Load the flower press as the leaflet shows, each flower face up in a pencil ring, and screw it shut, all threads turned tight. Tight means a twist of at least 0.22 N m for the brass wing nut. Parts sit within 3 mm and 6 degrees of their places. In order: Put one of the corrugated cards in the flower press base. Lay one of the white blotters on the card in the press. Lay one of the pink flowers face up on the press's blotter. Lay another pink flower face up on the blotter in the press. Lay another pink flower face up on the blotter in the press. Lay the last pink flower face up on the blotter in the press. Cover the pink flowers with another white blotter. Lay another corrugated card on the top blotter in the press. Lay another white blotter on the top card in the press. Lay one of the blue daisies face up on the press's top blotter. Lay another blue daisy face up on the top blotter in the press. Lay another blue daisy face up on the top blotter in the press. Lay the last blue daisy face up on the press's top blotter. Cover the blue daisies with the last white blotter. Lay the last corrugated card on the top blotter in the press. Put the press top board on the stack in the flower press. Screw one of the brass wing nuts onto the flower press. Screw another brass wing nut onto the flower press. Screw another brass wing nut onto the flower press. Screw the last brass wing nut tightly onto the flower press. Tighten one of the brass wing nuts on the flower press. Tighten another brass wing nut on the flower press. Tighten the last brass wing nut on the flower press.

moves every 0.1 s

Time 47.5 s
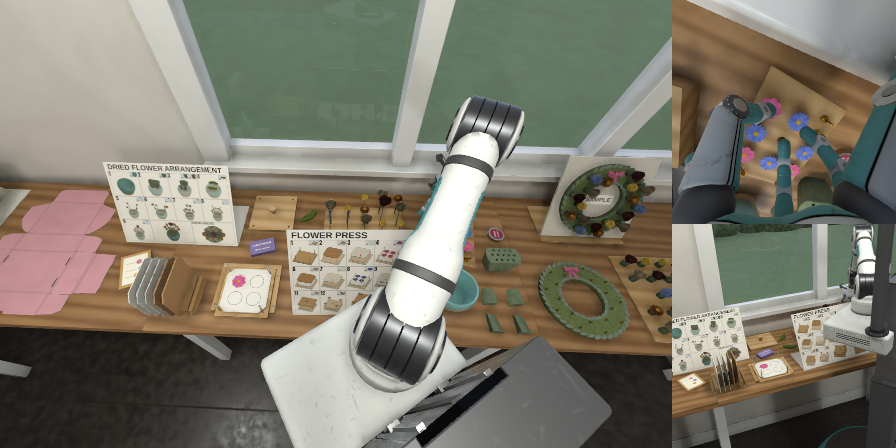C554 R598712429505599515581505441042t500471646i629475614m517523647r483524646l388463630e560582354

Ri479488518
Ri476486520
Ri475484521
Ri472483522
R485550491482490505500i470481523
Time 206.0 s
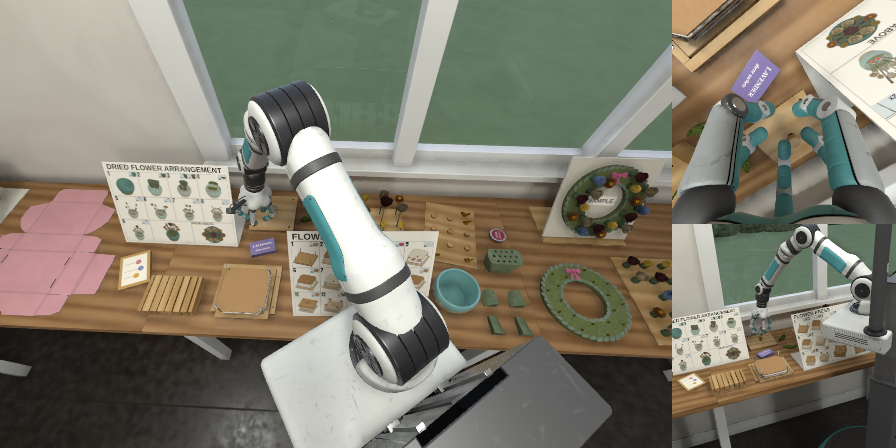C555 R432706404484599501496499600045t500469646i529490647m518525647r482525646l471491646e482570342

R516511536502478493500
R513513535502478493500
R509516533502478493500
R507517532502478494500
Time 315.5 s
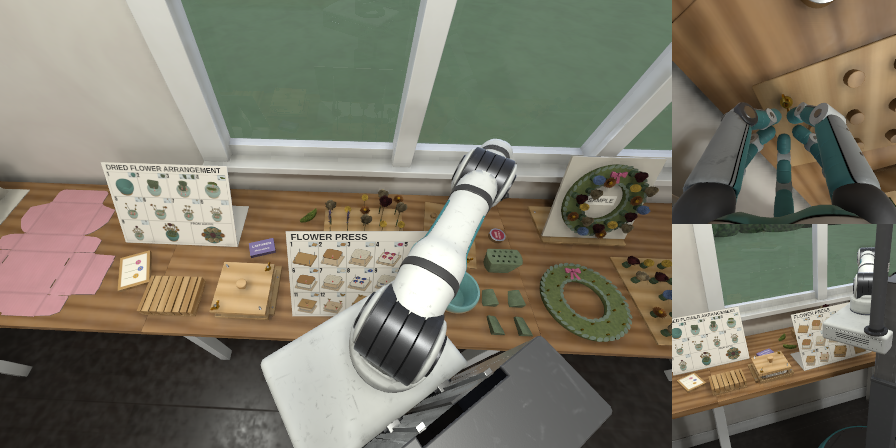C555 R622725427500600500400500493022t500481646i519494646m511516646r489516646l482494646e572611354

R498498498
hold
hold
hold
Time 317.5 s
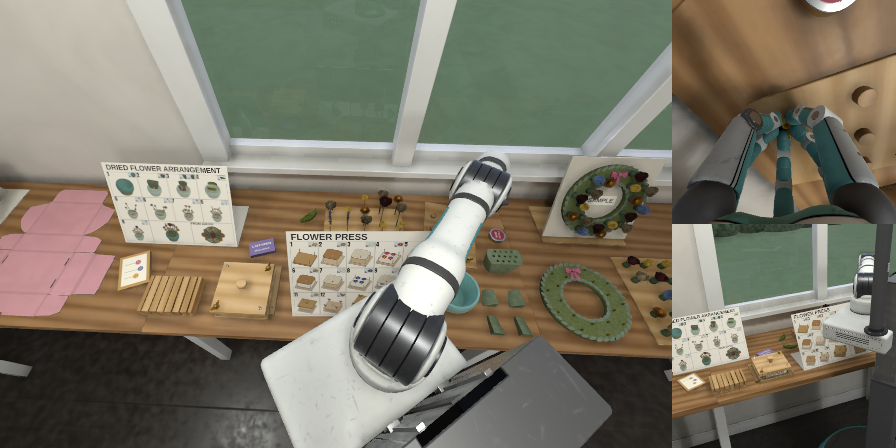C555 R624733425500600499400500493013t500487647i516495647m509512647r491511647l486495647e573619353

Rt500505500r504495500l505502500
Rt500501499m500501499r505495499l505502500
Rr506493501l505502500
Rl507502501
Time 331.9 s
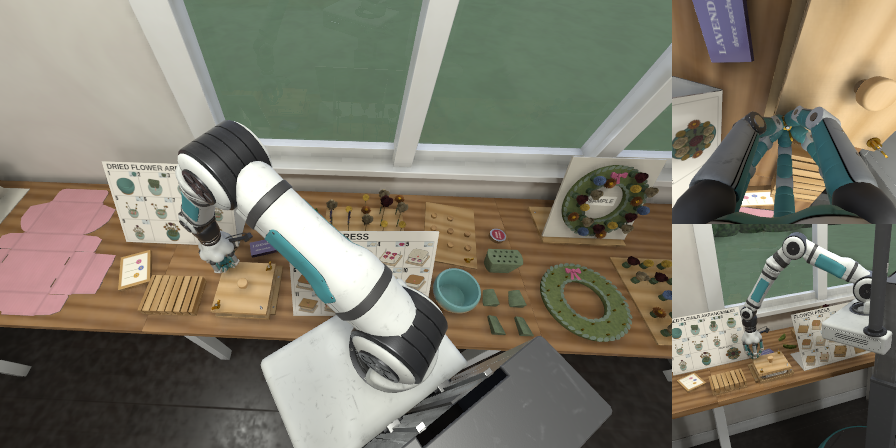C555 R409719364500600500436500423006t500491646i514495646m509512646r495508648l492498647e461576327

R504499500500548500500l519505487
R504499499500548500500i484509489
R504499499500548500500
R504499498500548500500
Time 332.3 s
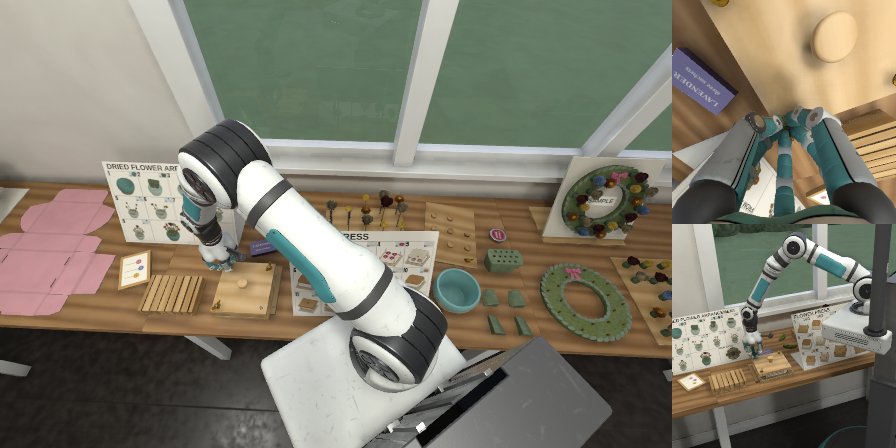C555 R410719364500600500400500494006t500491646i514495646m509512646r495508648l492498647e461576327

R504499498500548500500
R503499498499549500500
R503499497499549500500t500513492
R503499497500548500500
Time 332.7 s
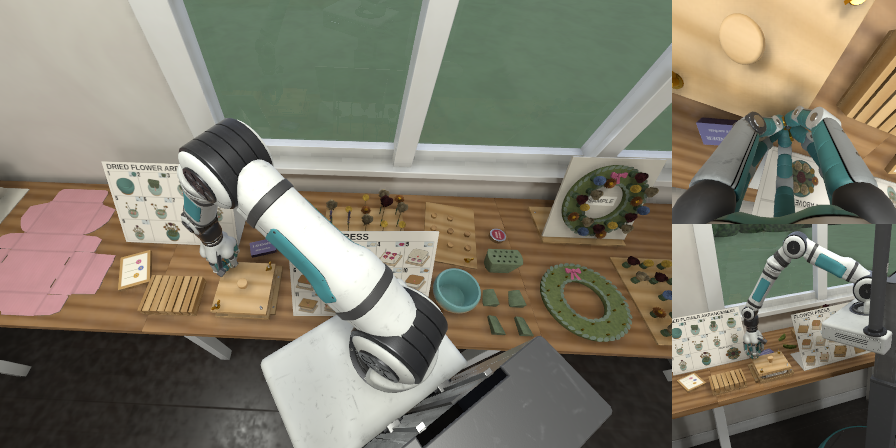C555 R411719363500600500422500562006t500491646i514495646m509512646r495509648l492498647e462575326

R502499497500548500500
R502499497500548500500
R501499497499548500500
R501499497499548500500
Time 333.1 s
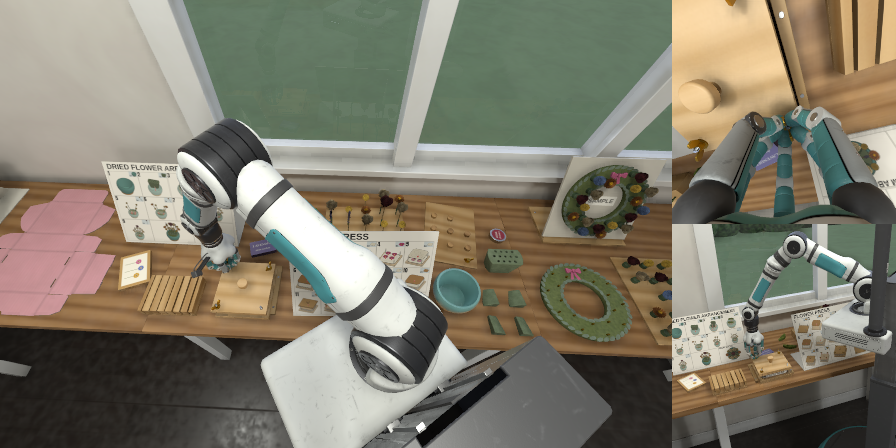C555 R411719362500600500482500598006t500491646i514495646m509512646r496509648l492498647e461575326

R500499497500549500500
R500500497500549500500
R500500497500548501500
R499499498500548501500
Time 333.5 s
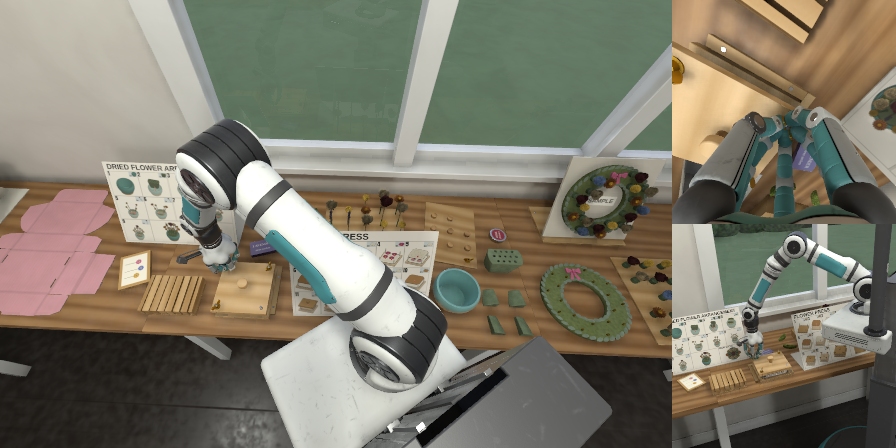C555 R410719362500600500552500585006t500491646i514495646m509512647r496509647l492498647e461575326

R499499498500548500500
R499500499500548500500
R499500499500548500500
R499499500500549501500m489485489
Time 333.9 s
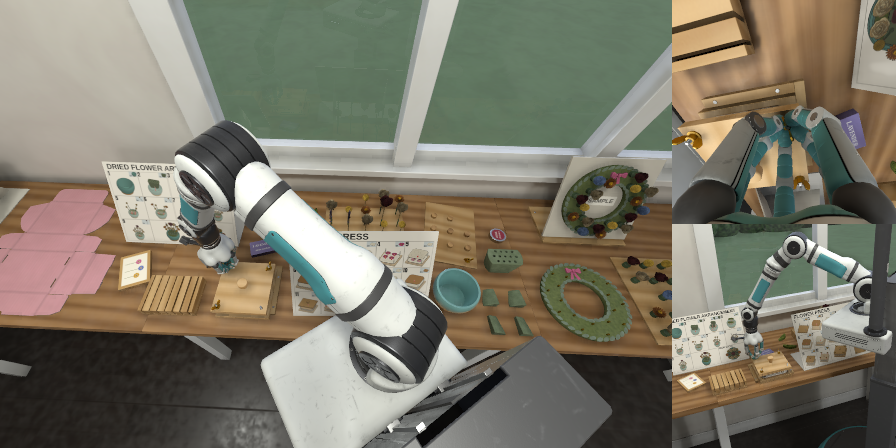C555 R410719361500600500596500530006t500491646i514495646m509512646r496509647l492498647e460576325

R499500500500549501500
R499500501500548501500
R499499501500545500500
R500499501500528500500
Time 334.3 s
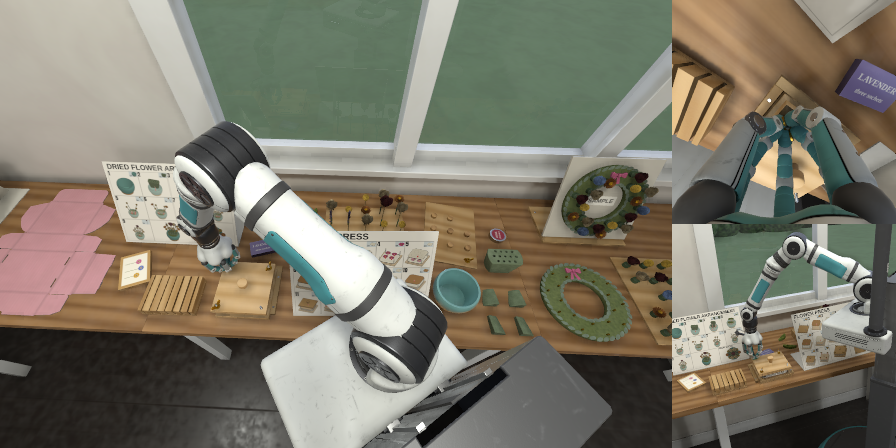C555 R409720362500600500593500464006t500491646i514495646m509512646r496509647l492498647e460576326

R500500500500510500500i484509489
hold
R501499500500500501500
hold
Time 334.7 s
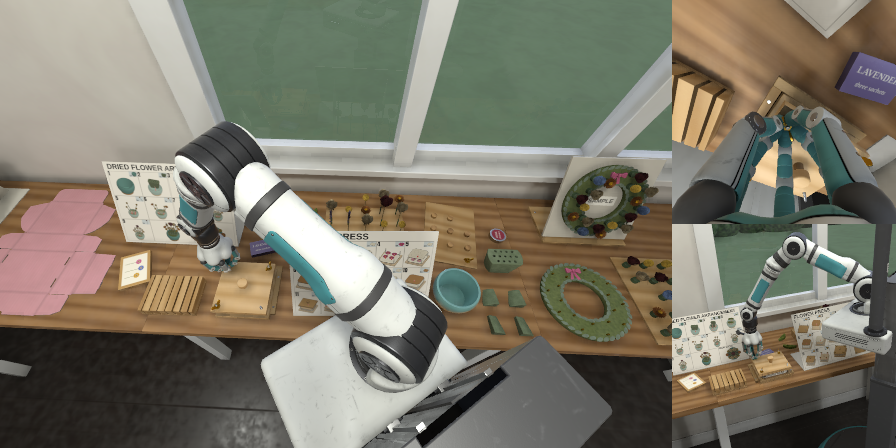C555 R409720362500600500592500460006t500491646i514495646m509512646r496509647l492498647e460576326

hold
Rt500510494i488507492m492488492r509486490l514504490
Rt500503498i496503498m497496498r503495497l505501497
Rt500499500i501500500m500501500r500501500l499500500
R501499500
R501499500t500499500m500500499r500500499
R501497500500499500500i500500499m500500499r500500499l500500499
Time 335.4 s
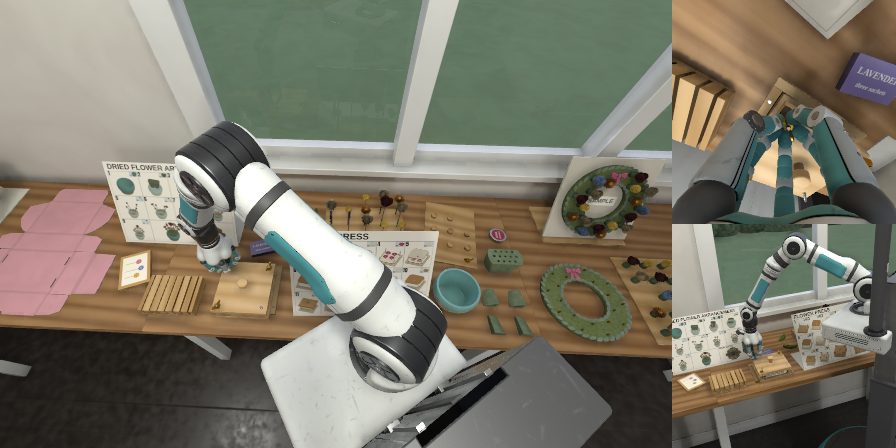C555 R409719362500600500592500461011t500489647i516495647m511514647r494510648l489498648e460576326

R501487500500492500500t500497499i502499499m501502499r499502499l498499499
R502478500500482500500t500493499i506498499m503504499r496505499l494498499
R502483500500467500500t500493500i507497500m503504500r495505499l494497499
R502493500500454500500i504499501m501502501
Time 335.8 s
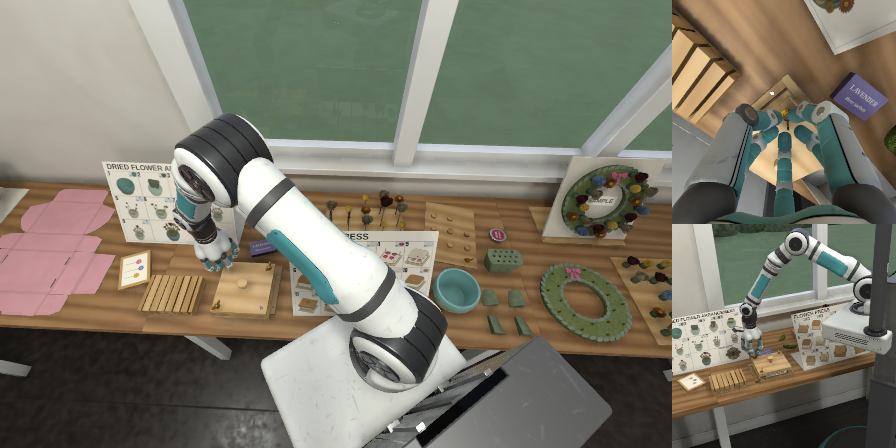C555 R409713362500600500600500496022t500482646i522493646m513518646r490515647l484496646e462572324

R502499500500449500500t500499501i500500501m499500501r498501500
R502499500500448500500i498501501m498498500
R502499500500447500500i497501500
R502499500500447500500i497501500m498497500
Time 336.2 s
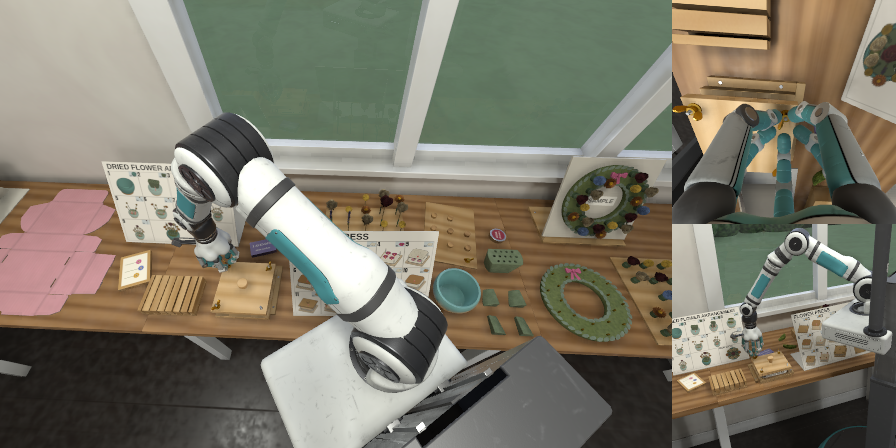C555 R409713362500600500573500568022t500482647i520494647m512516647r489515647l482495646e463572324

R502499501500447500500i497501500m499498500
R502499501500447500500
R501498500500447500500
R501498500500447500500i499500500
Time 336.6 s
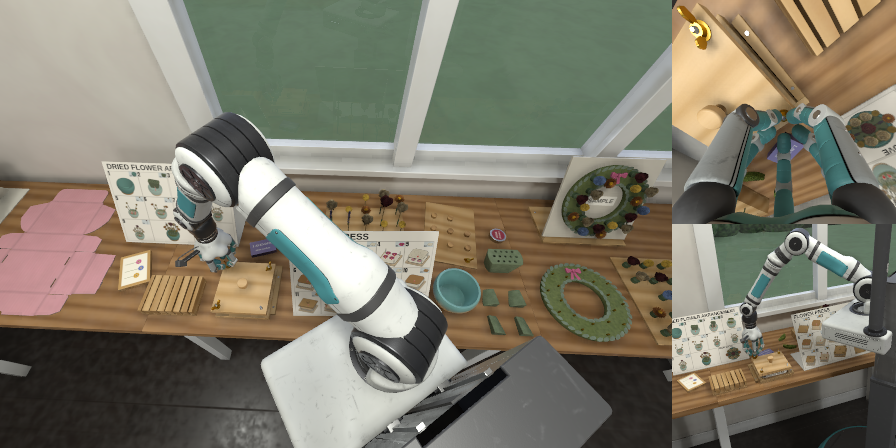C555 R409713362500600500512500599020t500482647i518494647m511515647r489515647l482494646e463572324

R502499500500448500500
R502499500500448500500
R502499500500447500500
R502499500500447500500
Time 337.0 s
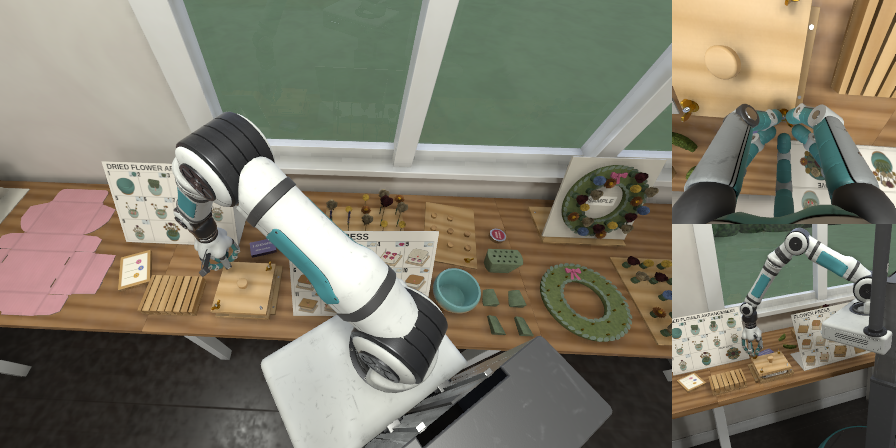C555 R410713362500600500431500572020t500482647i517494647m511515647r489515647l482494646e463572325

R502499500500447500500
R502499500500447500500
R502498501500447500500
R501498501500447500500
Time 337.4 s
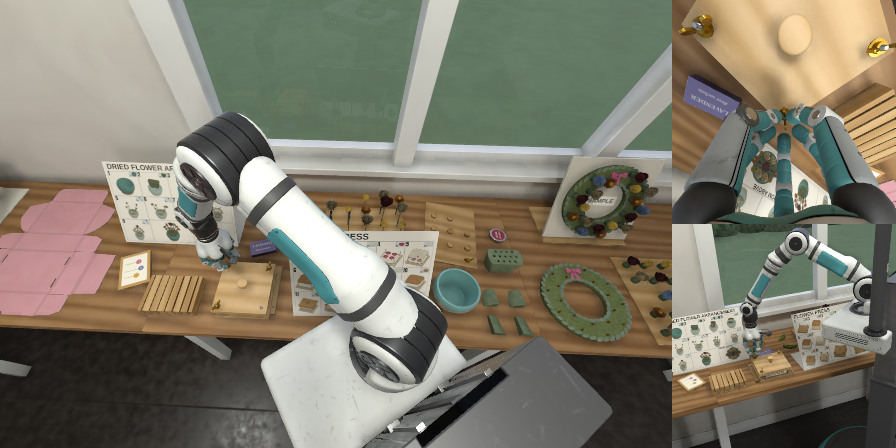C555 R410713363500600500400500501020t500482647i517494647m511515647r489515647l482494646e463572325

R501499500500447500500
R502499500500448500500
R502499500500448500500
R502499500500447500500
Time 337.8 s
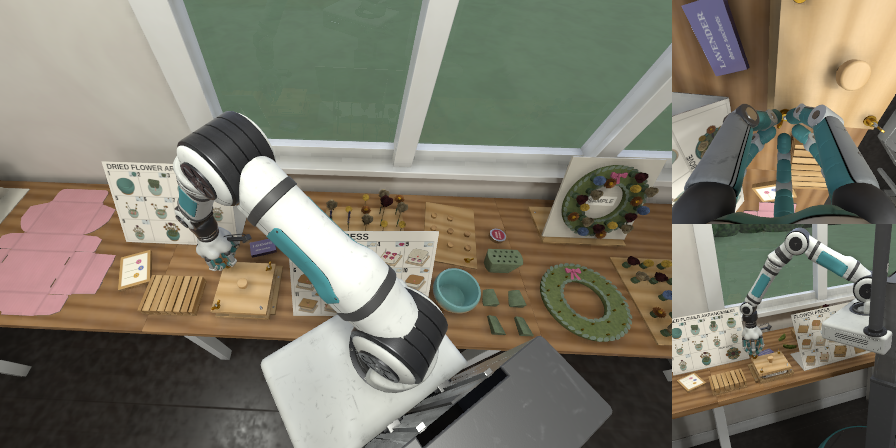C555 R410713363500600500422500437020t500482647i517494647m511515647r489515647l482494646e463572325

R502499500500447500500
R502498500500447501500
R502498500500447501500
R502499500500447500500
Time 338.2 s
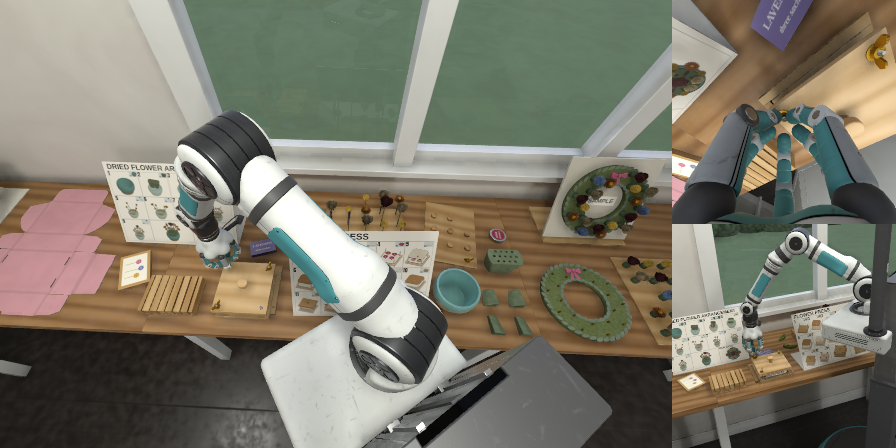C555 R410713363500600500501500400020t500482647i517494647m511515647r489515647l482494646e463571325

R502499500501448500500
R501501500500458500500
R501504500500471500500
R501505500500485500500
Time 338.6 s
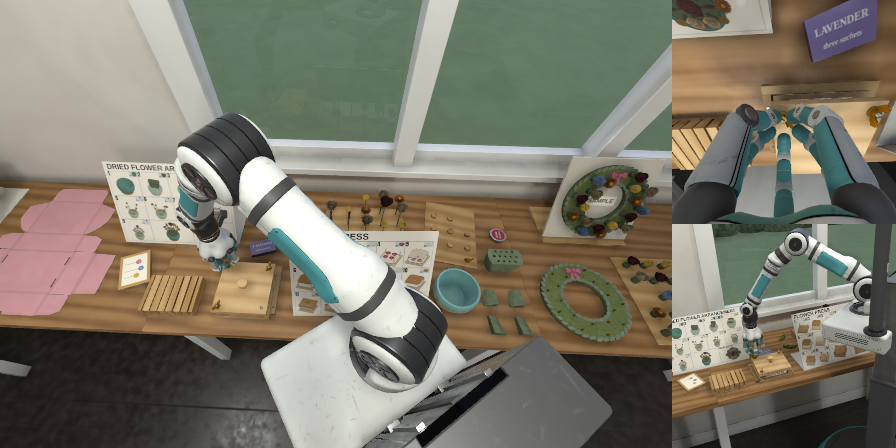C555 R410714363500600500553500415020t500482647i517494647m511515647r489515647l482494646e463572325

R501502500500495501500
hold
hold
R502506499500499500500
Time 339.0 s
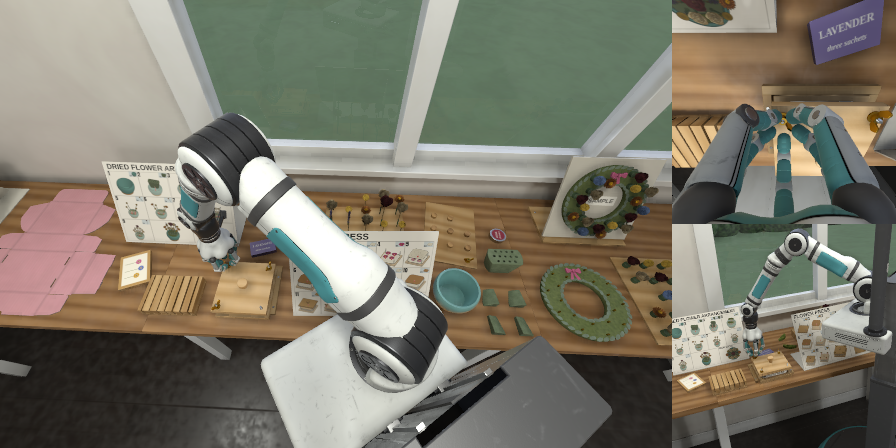C555 R410715363500600500555500416020t500482647i517494647m511515647r489515647l482494646e463573326

R502512499500501500500
R501509499500519500500
R501502499500540500500
R502499498500550500500
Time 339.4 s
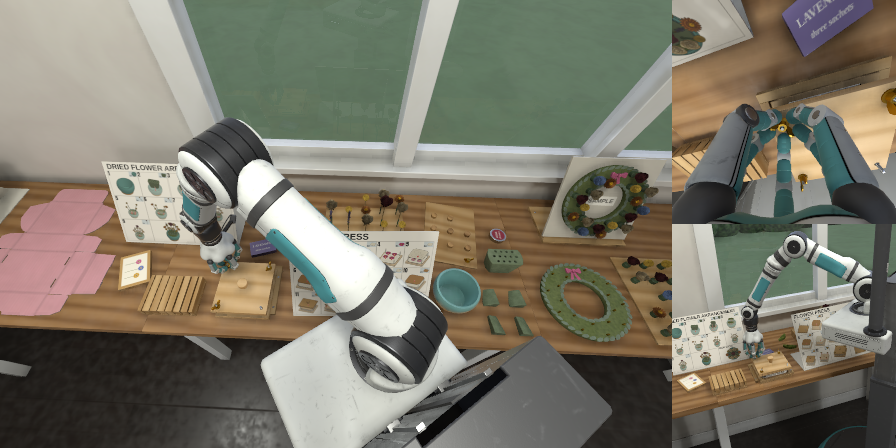C555 R410718363500600500519500402021t500482647i517494647m513514647r489515647l482495646e462575326

R502499498500552500500m498501500l501500500
R502500498500552500500m497501500
R501500498500553500500
R501499498500553500500m496501500
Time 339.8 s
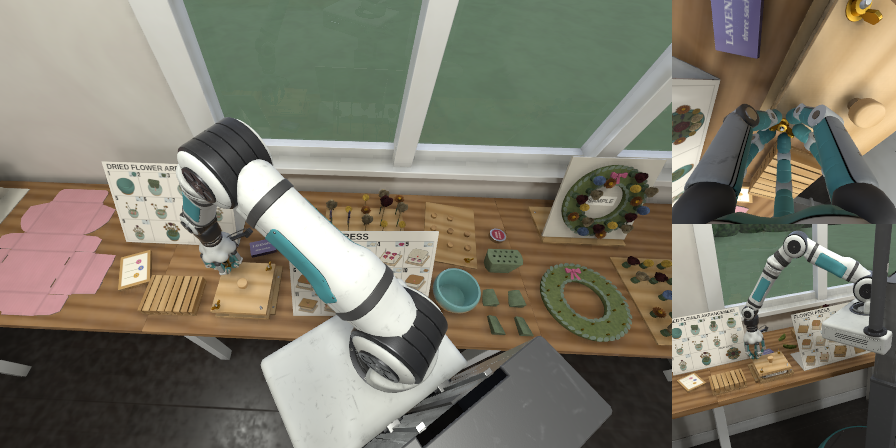C555 R411719362500600500453500412021t500482647i517494647m512514647r489515647l482495647e461575326

R500499498500552500500
R500499498500552500500m496501499l502499500
R500499499500552500500
R500499499500552500500
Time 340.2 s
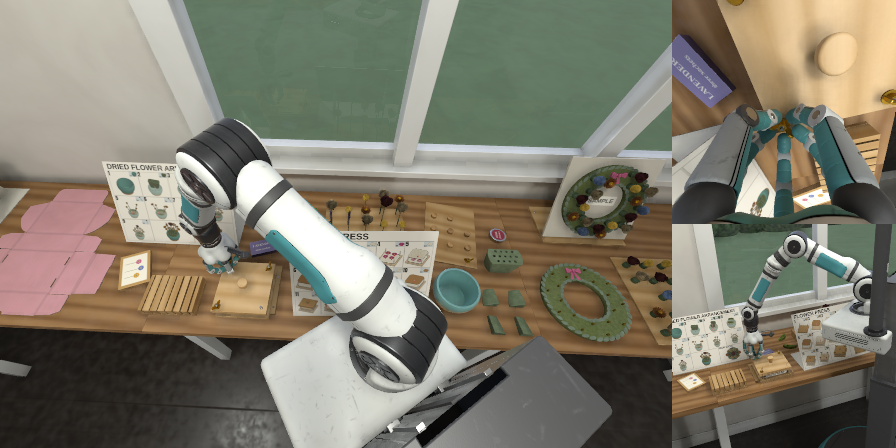C555 R410719362500600500402500480020t500482647i517494647m511515647r489515647l483494647e461575326

R499499499500552500500m497501499
R499499500500552500500
R500499500500552500500
R500499500500553501500
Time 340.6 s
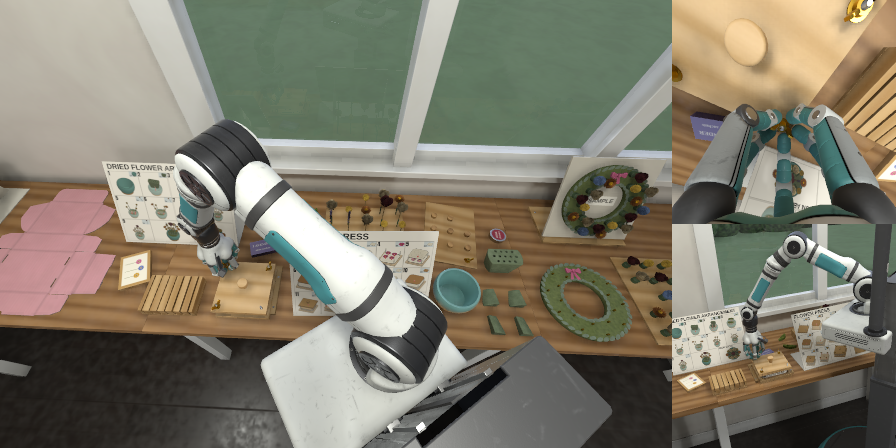C555 R409719362500600500416500555020t500482647i517494647m511515646r489515647l483494647e461575325

R500499501500553501500
R500499501500552500500l501500499
R500499501500552500500
R501499501500552500500
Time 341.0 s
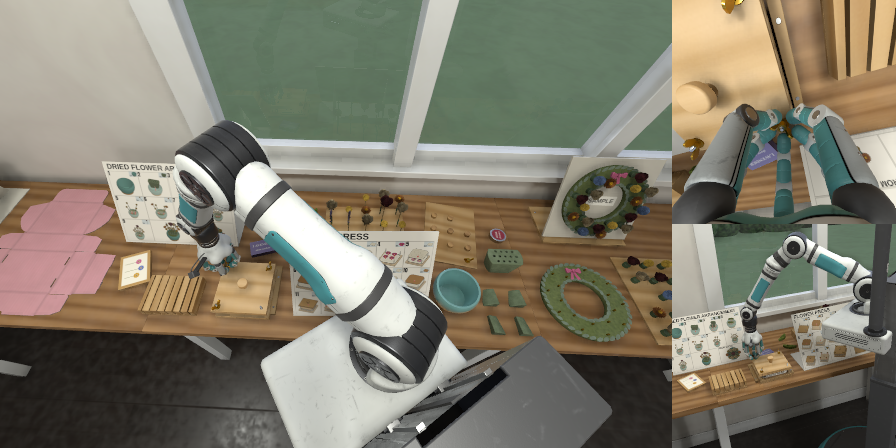C555 R409719362500600500480500598020t500482647i517494647m510515646r489515647l483494647e461575326

R501499502500552500500
R502499502500552500500m497500500l501500500
R502499501500552501500
R502499501500552501500
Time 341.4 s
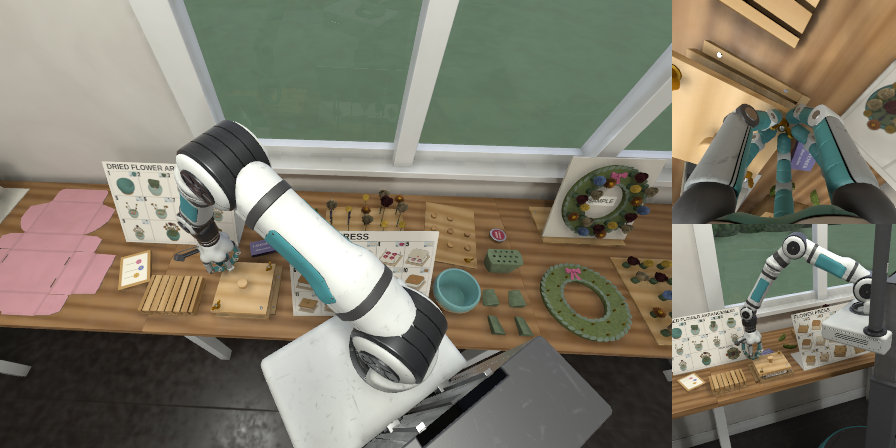C555 R409719363500600500546500589020t500482647i517494647m510515647r489515647l483494646e461576326

R502499501500552500500l499500500
R502499501500552500500
R503499500500552500500
R503499500500553500500
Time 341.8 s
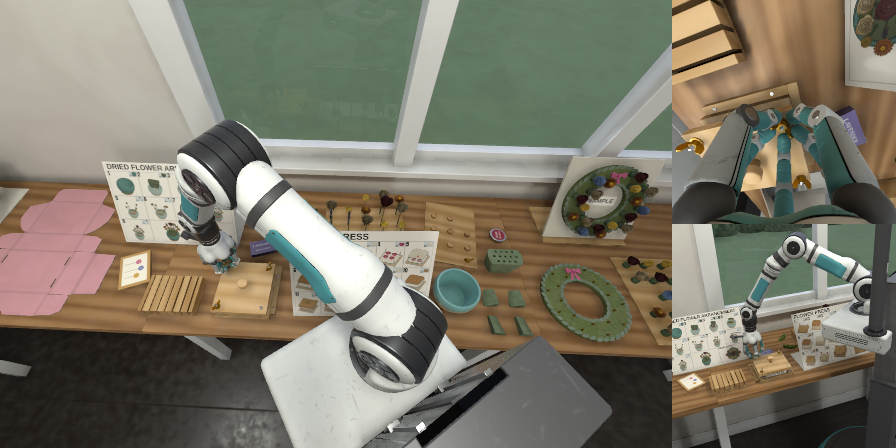C555 R409719363500600500598500521020t500482647i517494647m510515647r489515647l482494647e461576326

R503499500500553500500m498500500
R503500500500552500500m498500499
R503499499500538500500
R502499499500517500500m498501499l501500500
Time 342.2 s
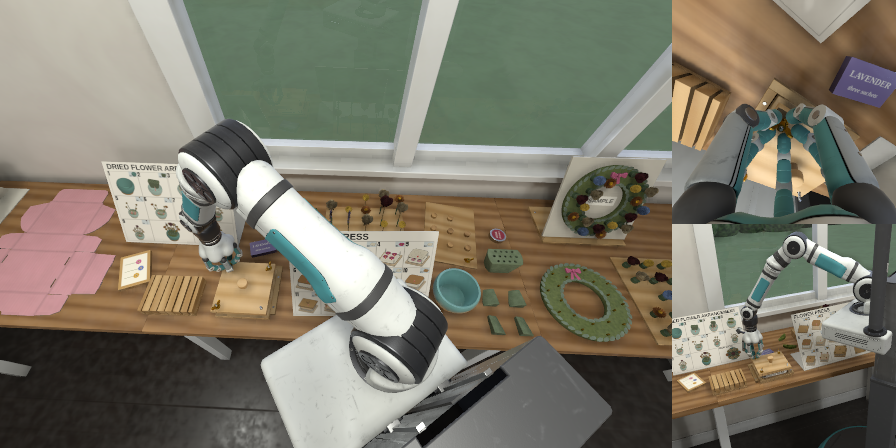C555 R410719364500600500591500459020t500482647i517494647m510514646r489515647l482494647e461576326

hold
hold
R501497499500499501500m498501500
R501488499500492501500
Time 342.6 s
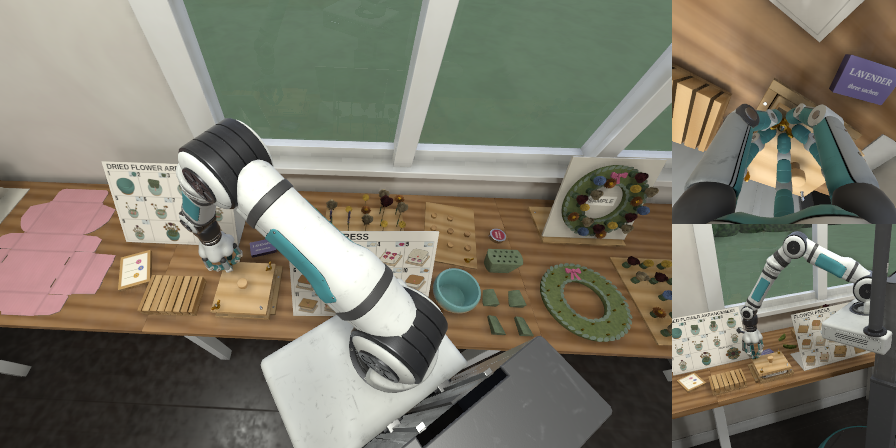C555 R410718363500600500592500460020t500482647i517494647m511515647r489515647l483494647e461575326

R501480499501482500500
R501484499501467500500
R501493499500454500500m501499500
R502499500500449500500
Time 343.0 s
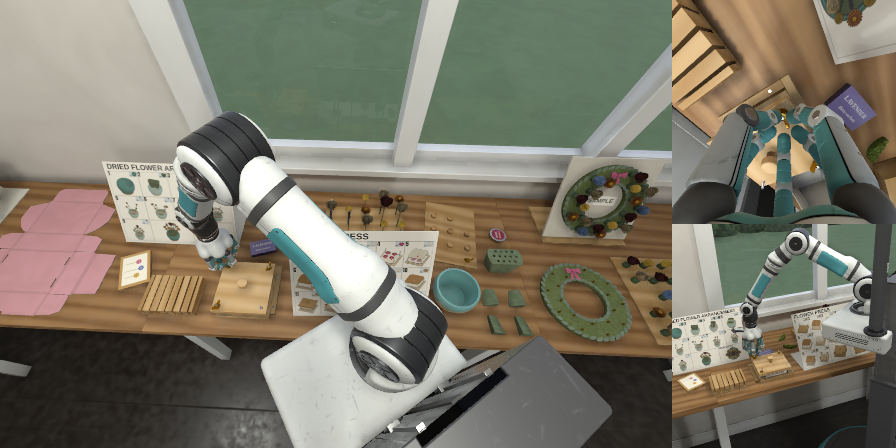C555 R410713363500600500599500514020t500482647i517494647m510515646r489515647l483494647e463572325

R501499500500448500500
R501499499500447500500
R501499499500447500500
R502499499500447500500
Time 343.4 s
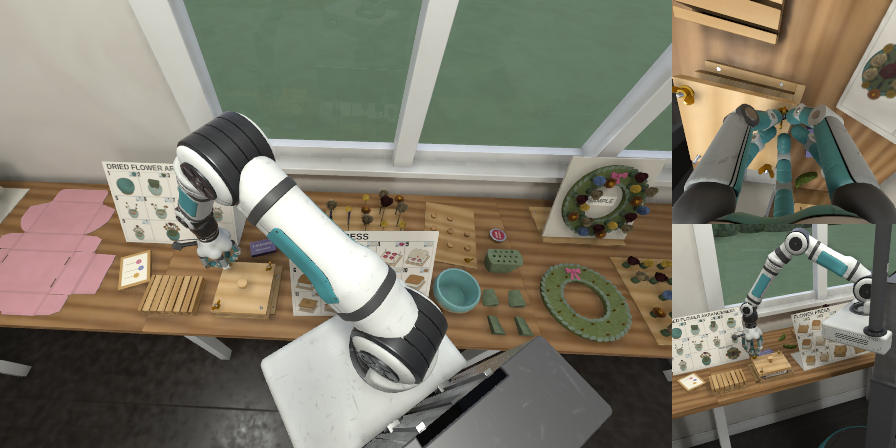C555 R410713363500600500560500580020t500482647i517494647m510515646r489515647l483494647e463572325

R501498499500447500500
R501498499500447500500
R501499499500448500500
R501499499501448500500
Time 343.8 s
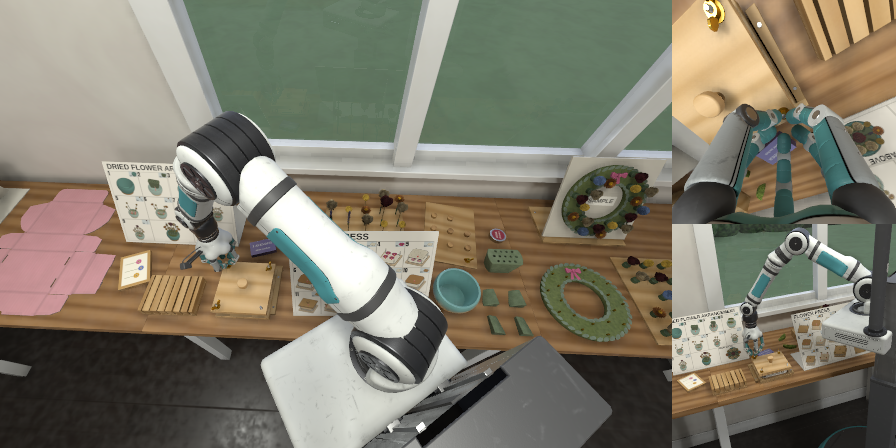C555 R410713363500600500486500599020t500482647i517494647m510515646r489515647l483494647e463572325

R501499499501447500500
R502499499500447500500
R502499499500447500500
R501499499500447500500
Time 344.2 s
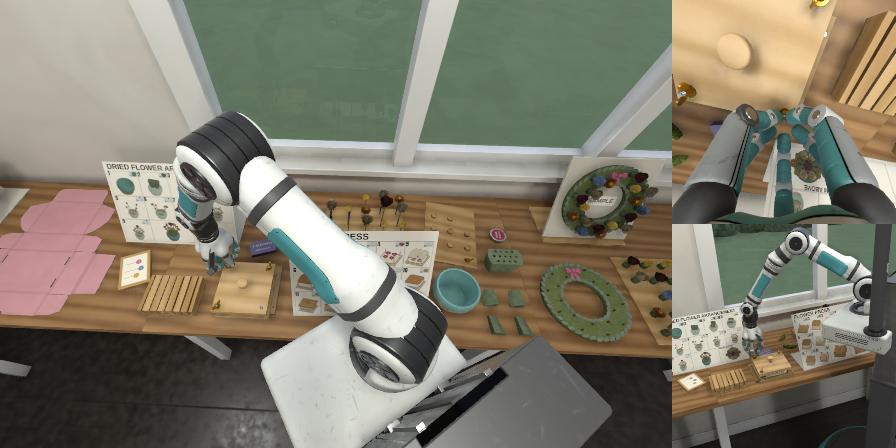C555 R410713363500600500425499567020t500482647i517494647m510515646r489515647l483494647e463571325

R501498499500447500500
R501499499500447500500
R501499499501447500500
R501499499501448500500
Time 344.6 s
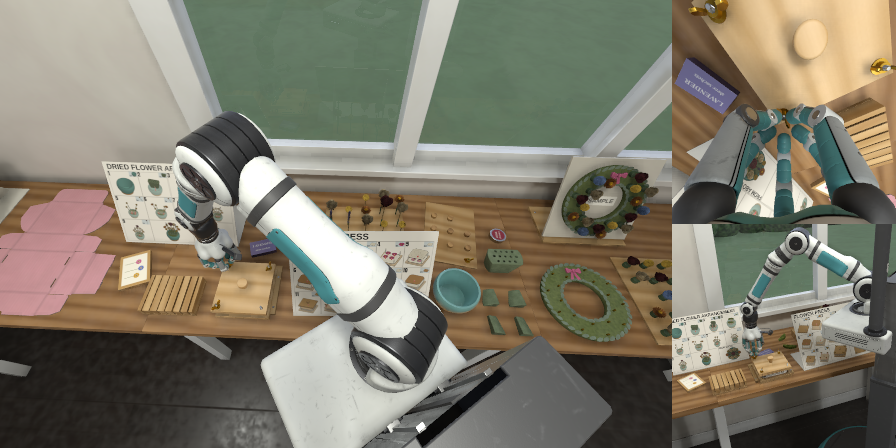C555 R410713362500600500401500483020t500482647i517494647m510515646r489515647l483494647e463571324

R501498499500448500500
R502498499500447500500
R502499499500447500500
R501499499501447500500
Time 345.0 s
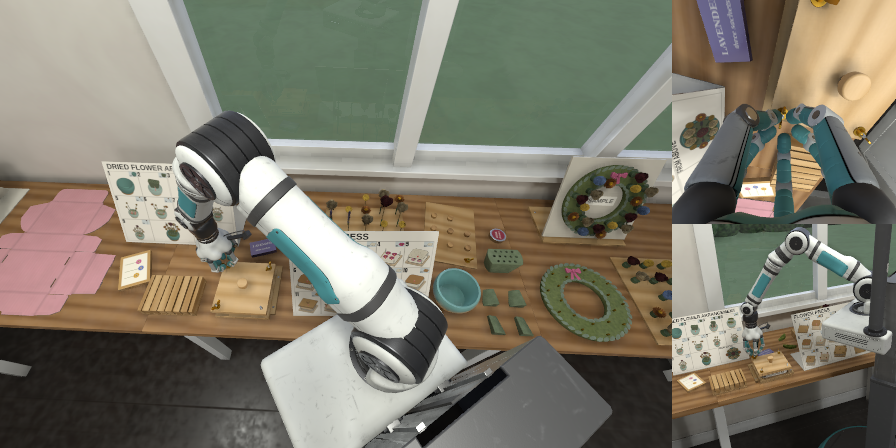C555 R410713362500600500442500418020t500482647i517494647m510515646r489515647l483494647e463571324

R501499499501447500500
R501499498500447500500
R501499499500448500500
R501499499500448500500
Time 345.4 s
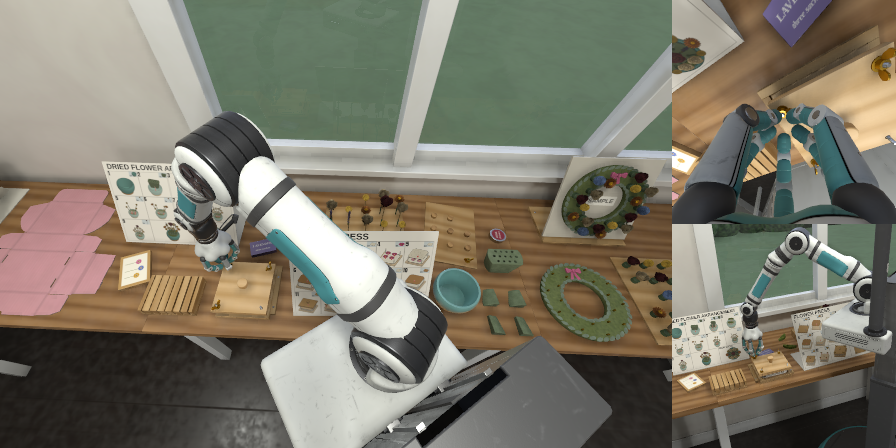C555 R410713362500600500517500402020t500482647i517494647m510515646r489515647l483494647e463571324

R502501499500457500500
R502504499500470500500
R501509500501481500500
R501513500501489501500
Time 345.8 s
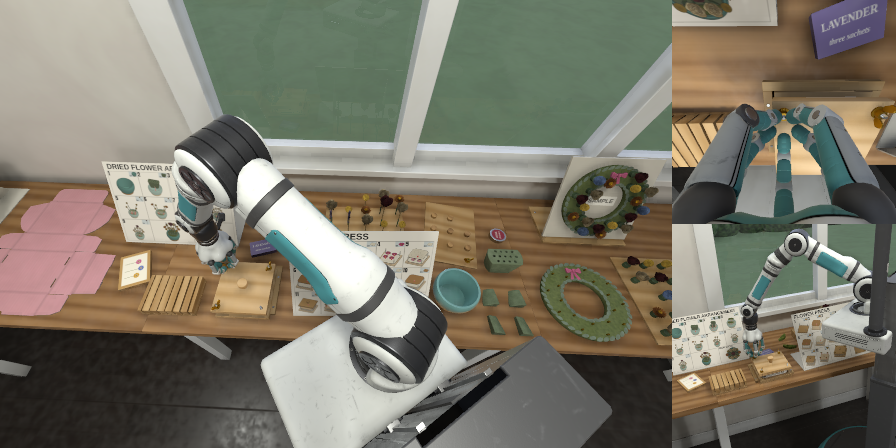C555 R409716361500600501556500417020t500482647i517494647m510515646r489515647l483494647e462573325

R501511500500509501500
R501504500499534500500
R500500500500549500500
R500499501500552500500
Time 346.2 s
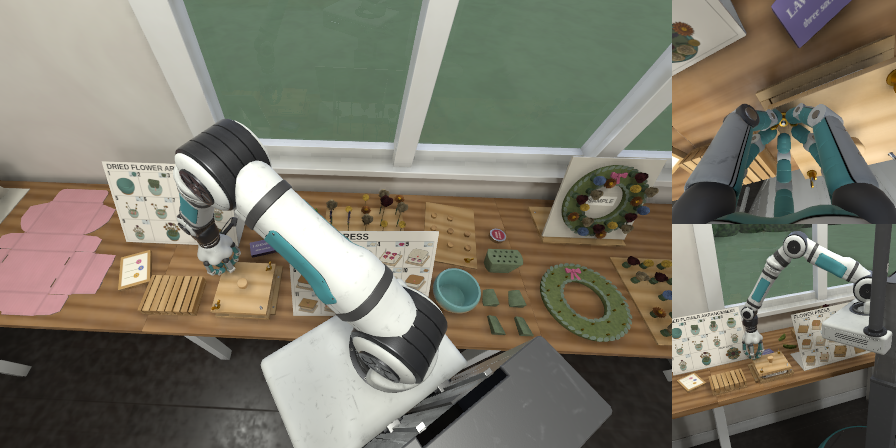C555 R409718362500600500508500400020t500482647i517493647m510515646r489515647l482496647e461575325

R500499501500552500500
R500500501500553500500i500502500l501498500
R500500501500553501500l501497500
R501499501500552501500
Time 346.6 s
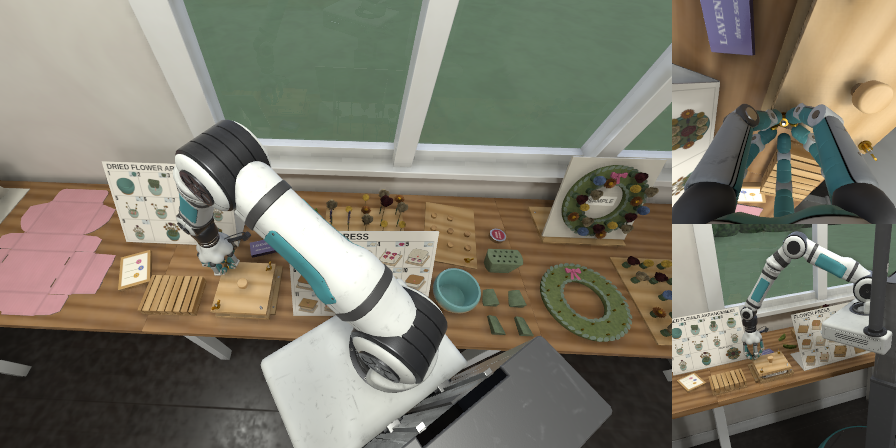C555 R409719362499600500443500418020t500482647i518494647m510514646r489515647l483496647e461575326

R502499501499552500500i499502499l501497500
R502499501499553500500
R502499501500553500500l501497500
R502499501500552500500
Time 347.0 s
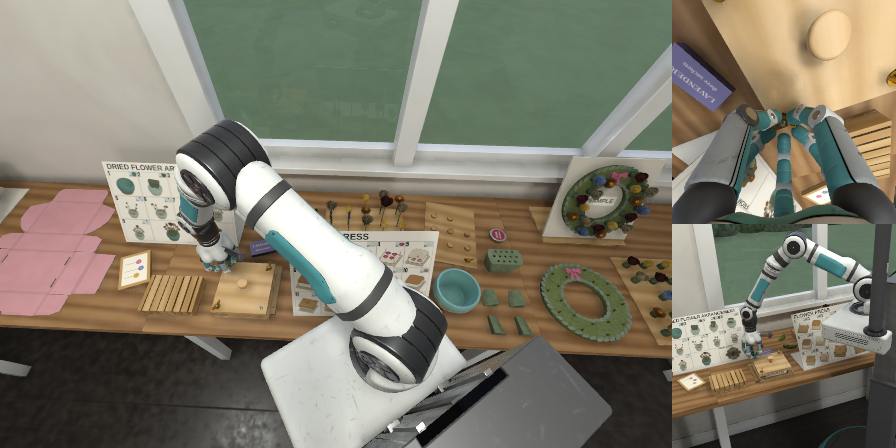C555 R409718363500600500400500492020t500482647i517495646m510515646r489515647l482495647e461575326

R503499501500552500500
R503499501500552500500l502497500
R503499500500552501500
R503499500499553501500i500499500
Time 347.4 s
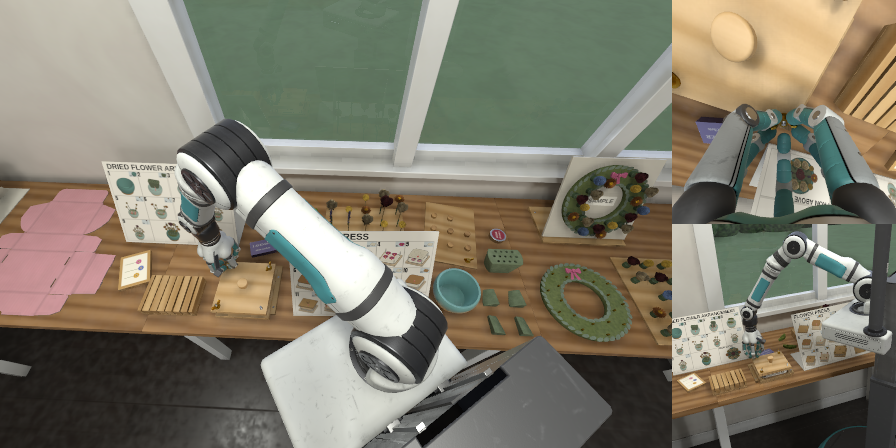C555 R409718363500600501424499565020t500482647i517495646m510514646r489515647l483495647e461575326

R503499500499553501500l501497499
R503500499500552500500
R503499498500552500500
R503499498500553500500
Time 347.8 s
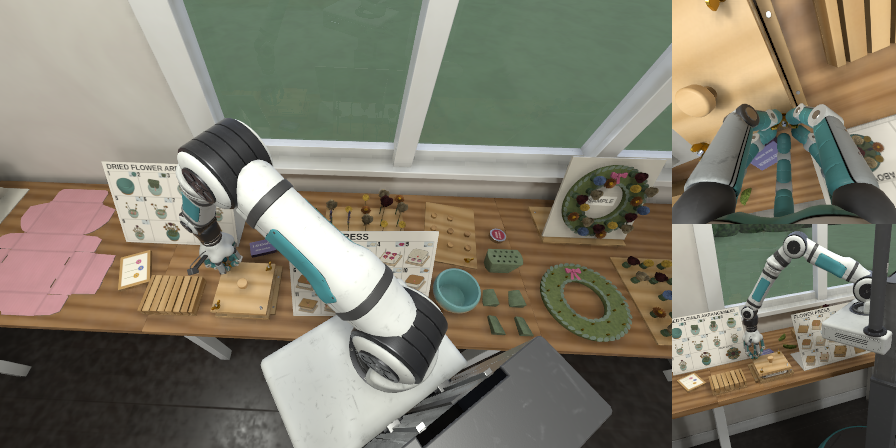C555 R410719363500600500492500600020t500482647i517494646m510514646r489515647l483495646e461575326

R503499498500553501500
R502499498500552501500
R501499498499552500500l501496501
R501499498499552500500
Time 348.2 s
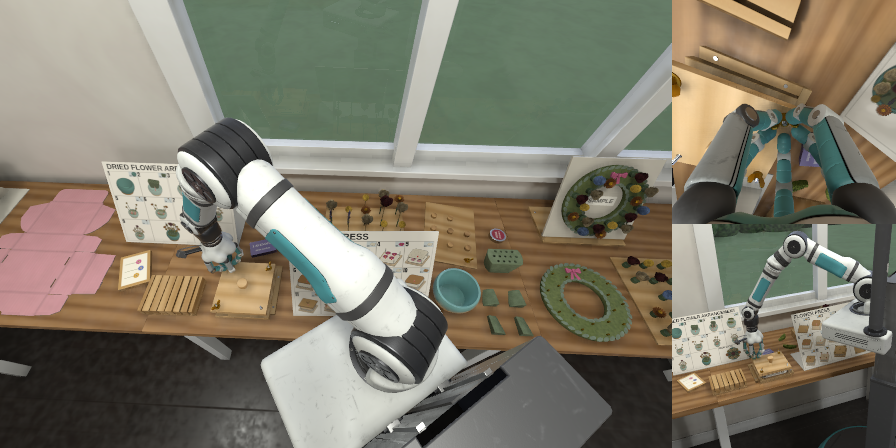C555 R411719363500600500557500582020t500482647i517494646m510514646r489515647l483495646e461575326

R501499498500552501500
R501499498500553501500
R500499498500553500500
R500499498500552500500
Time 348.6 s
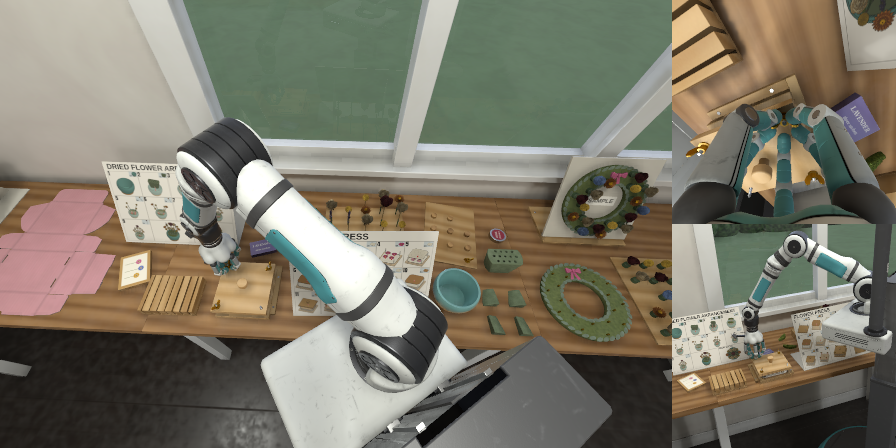C555 R410719362500600500600500508020t500482647i517494646m510514646r489515647l483494647e461575326

R499499498500552500500l500498500
R500499499500544500500
R501499500500524500500i500501500
R501499500
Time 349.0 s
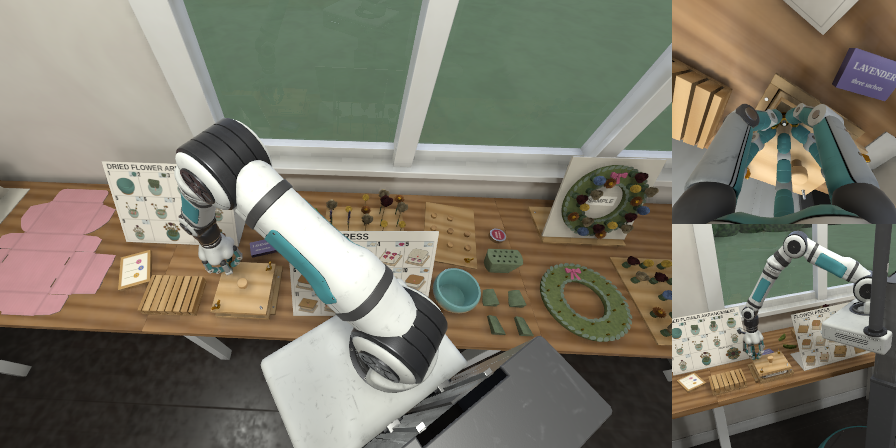C555 R410719361500600500591500458020t500482647i517494647m510515646r489515647l483494647e461575326

R501499500500501500500
hold
Rl500499500
R501495500500497500500
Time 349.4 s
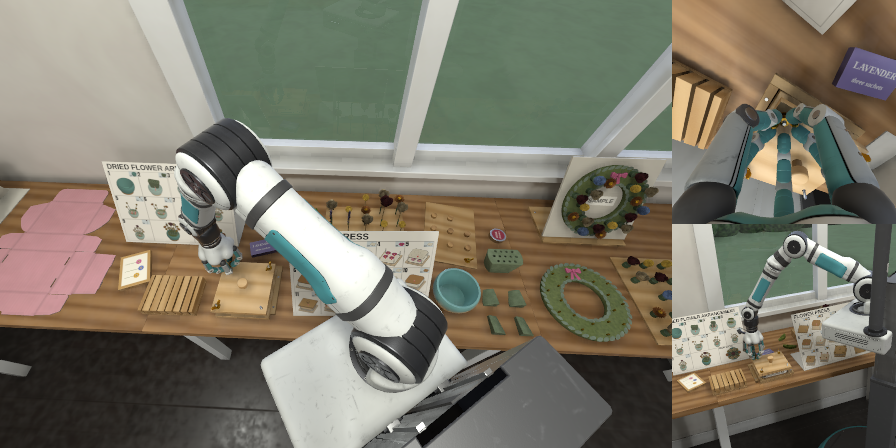C555 R410719361500600500591500459020t500482647i518494647m510515646r489515647l483494647e461575326

R501486500500490500500i499501500
R501481500501478500500
R502487500501463500500l500501500
R502496500500452500500
